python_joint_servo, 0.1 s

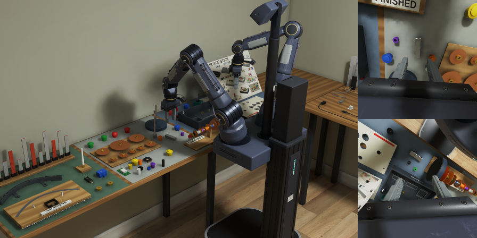R joints -19 3 4 119 -20 67 -4, 322 -155 266, -1 0 -100, -60 80 1, 66. L joints -3 32 -7 104 -23 46 20, 457 235 121, -1 0 -100, -10 100 0, 42. Torso joints 540. Base. Camera -1454 1953 1372, 66 -61 -44, -68 -73 0
right.servo_j([-0.329, 0.060, 0.075, 2.074, -0.349, 1.176, -0.072])
right.gripper.move(0.066)
left.servo_j([-0.061, 0.561, -0.121, 1.813, -0.402, 0.803, 0.346])
left.gripper.move(0.042)
torso.move(0.540)
base.move(0.000, 0.000, 0.000)

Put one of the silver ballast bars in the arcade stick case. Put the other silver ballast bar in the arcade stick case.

right.servo_j([-0.302, 0.092, 0.063, 2.154, -0.387, 1.058, -0.213])
right.gripper.move(0.043)
left.servo_j([-0.043, 0.657, -0.148, 1.833, -0.424, 0.670, 0.383])
